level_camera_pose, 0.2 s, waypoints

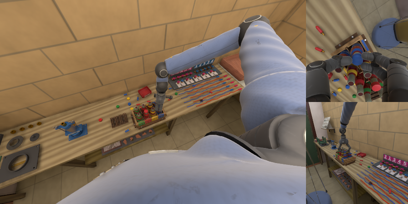R 53 774 455, -1 100 -1, -22 -1 -97, 22, tips 0 -24 158, 15 20 160, -15 21 160. Base. Head -15 57. Camera 1750, 0 84 54, 100 0 0
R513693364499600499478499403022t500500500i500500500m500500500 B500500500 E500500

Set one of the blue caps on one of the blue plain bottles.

R513693364499600499478499403007t500501500i500498500m500498499
